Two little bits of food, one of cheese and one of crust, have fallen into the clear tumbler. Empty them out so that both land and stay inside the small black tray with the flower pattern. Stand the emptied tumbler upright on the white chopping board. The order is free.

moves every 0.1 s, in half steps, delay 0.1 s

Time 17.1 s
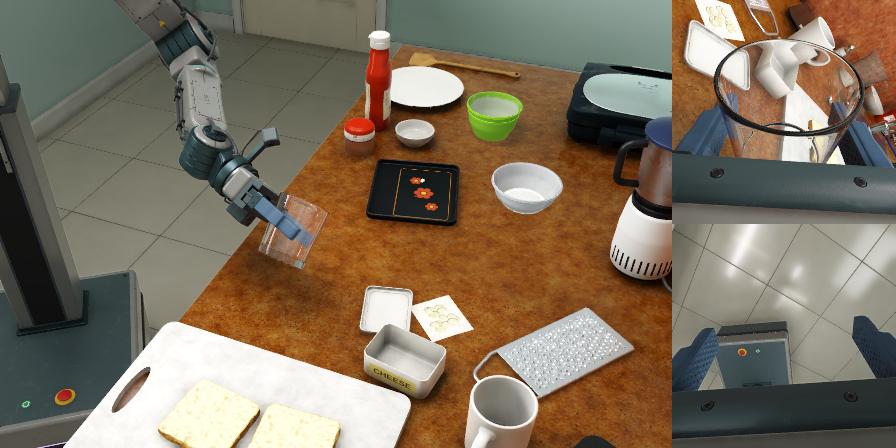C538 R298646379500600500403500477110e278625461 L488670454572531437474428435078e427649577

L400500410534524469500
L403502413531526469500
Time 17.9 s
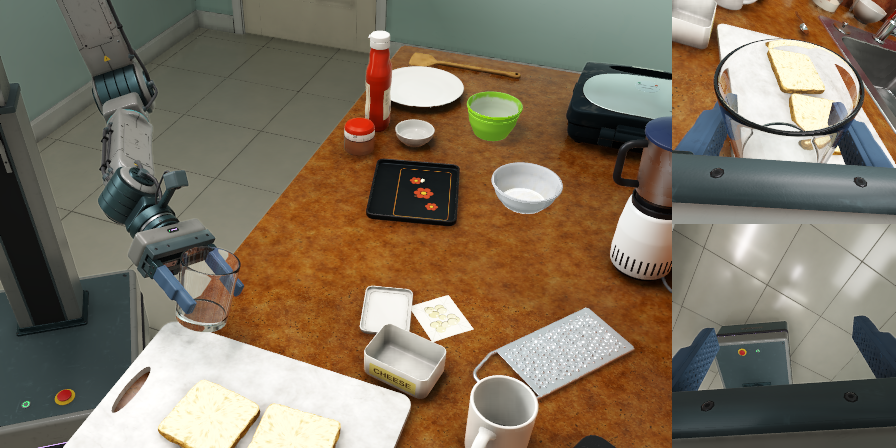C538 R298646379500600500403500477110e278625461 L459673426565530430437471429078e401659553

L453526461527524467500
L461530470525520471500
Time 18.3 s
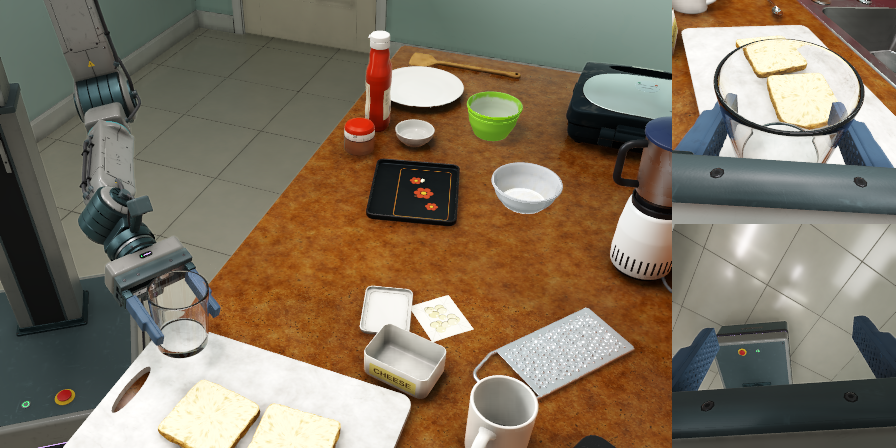C538 R298646379500600500403500477110e278625461 L451678419561531427424494435078e394660547

L493536498
L497526503
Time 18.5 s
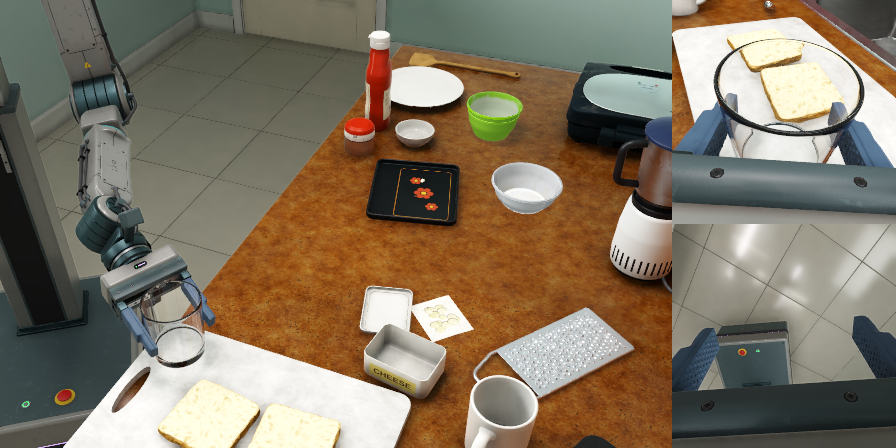C538 R298646379500600500403500477110e278625461 L450682417560531426422500437078e393660546

L497514503
hold
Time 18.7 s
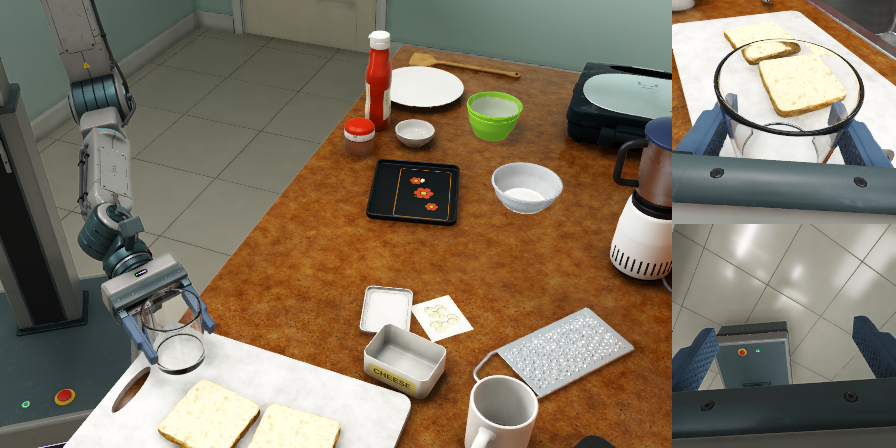C538 R298646379500600500403500477110e278625461 L450684417560531426422501437078e393660546

hold
hold
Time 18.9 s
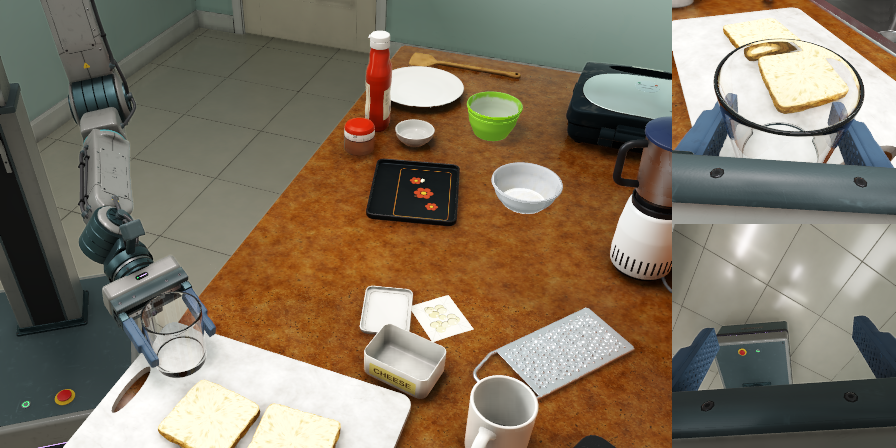C538 R298646379500600500403500477110e278625461 L450685417560531426422501437078e393660546

hold
hold
L501496504
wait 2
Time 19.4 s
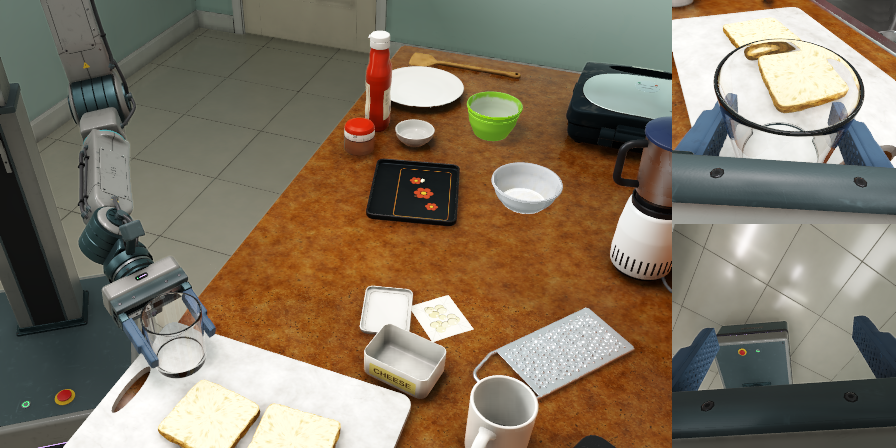C538 R298646379500600500403500477110e278625461 L450686417560531426422500437078e393660546

L500494503
hold
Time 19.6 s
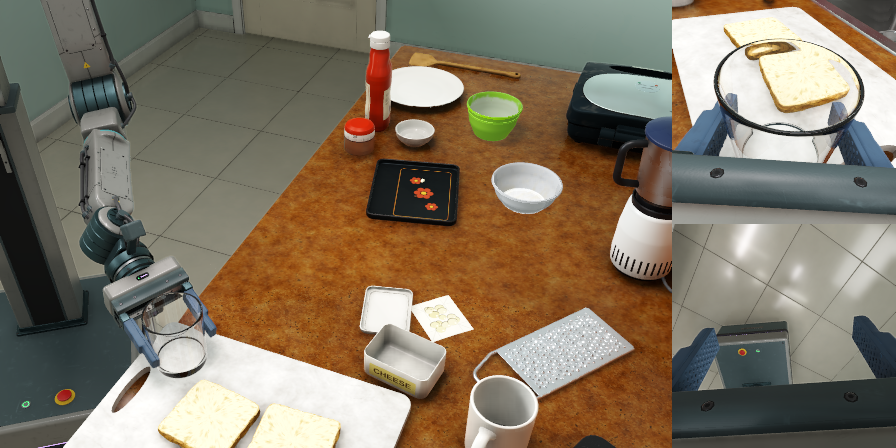C538 R298646379500600500403500477110e278625461 L450686418560531426422500437078e393660546

hold
L499496501500500500532
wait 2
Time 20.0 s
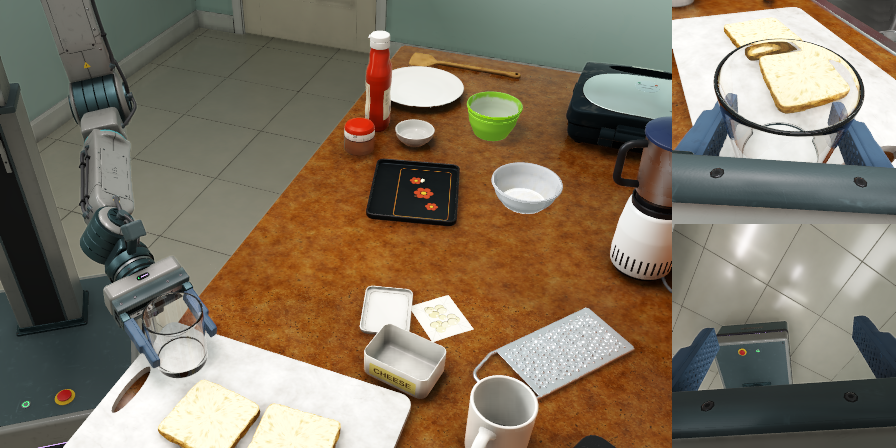C538 R298646379500600500403500477110e278625461 L450686417560531426422501437078e393660546

hold
L498498504
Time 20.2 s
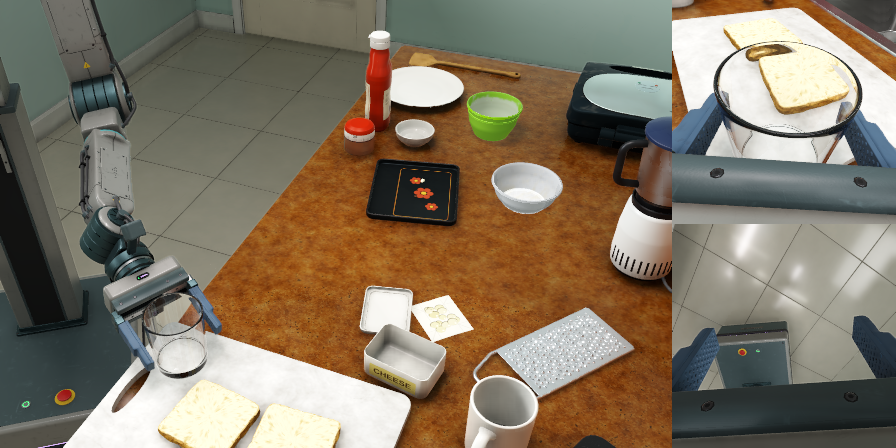C538 R298646379500600500403500477110e278625461 L450685417560531426422500437105e393659545

hold
L492494512
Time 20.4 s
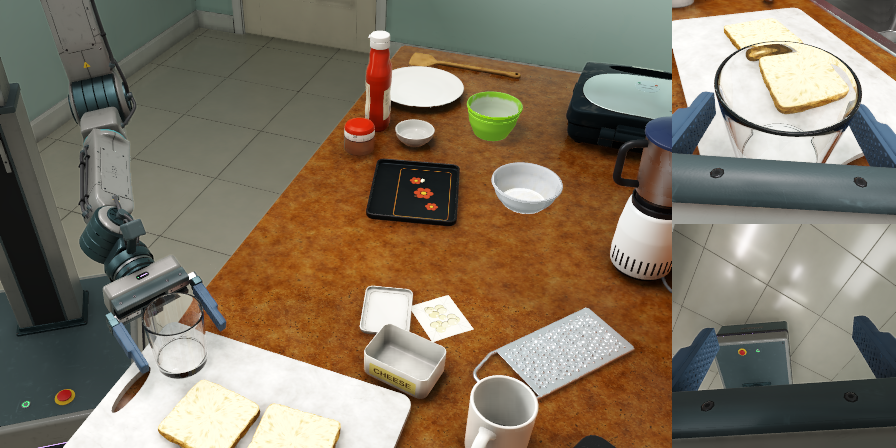C538 R298646379500600500403500477110e278625461 L450685418560531426422500437110e393659546

L479484528
L463466548
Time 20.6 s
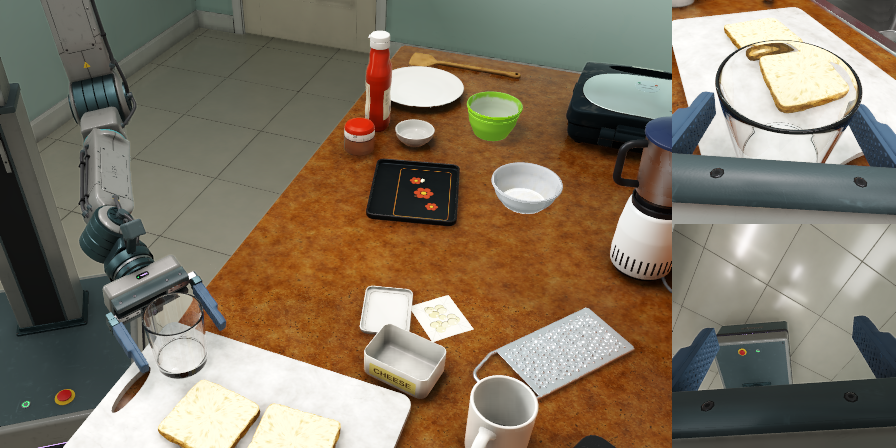C538 R298646379500600500403500477110e278625461 L450685418560531426422501437110e393660546

L447446566
L439430576
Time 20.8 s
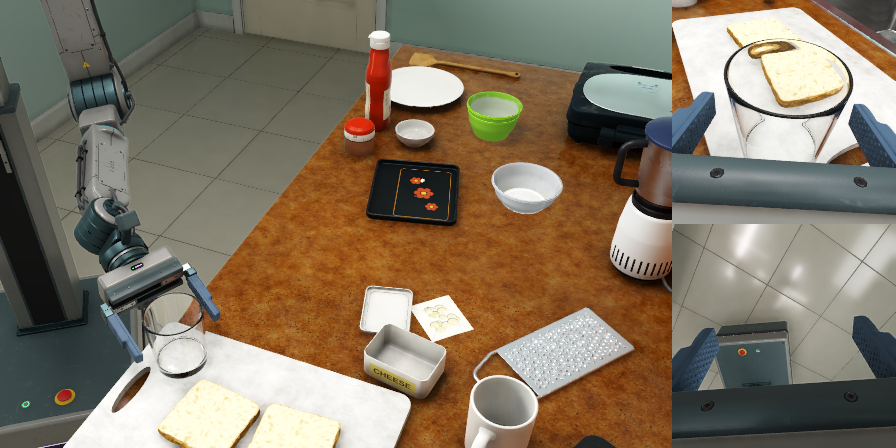C538 R298646379500600500403500477110e278625461 L447683422560531426422501437110e391660549

L436416578
L444414572
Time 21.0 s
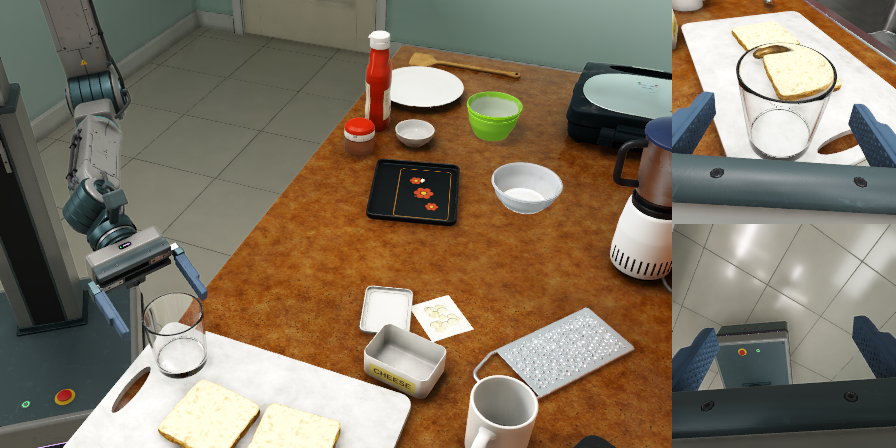C538 R298646379500600500403500477110e278625461 L440676430560531426422500437110e386662559

L452418561
L467436544
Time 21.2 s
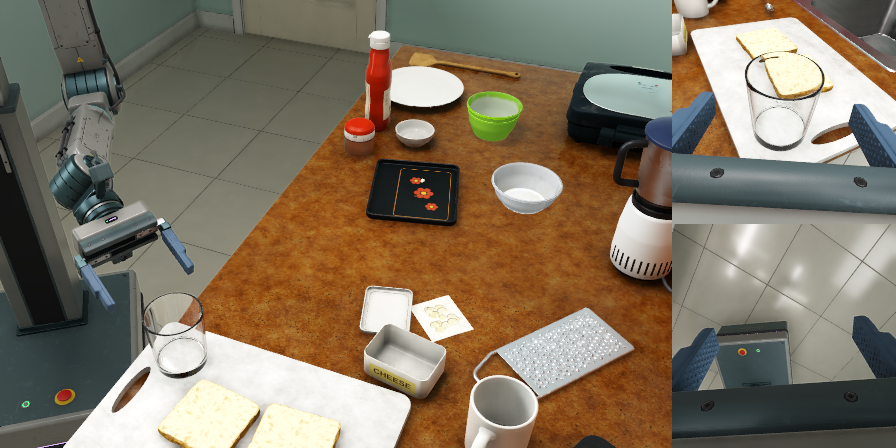C538 R298646379500600500403500477110e278625461 L436669435560531426422500437110e383663563

L481460526
hold
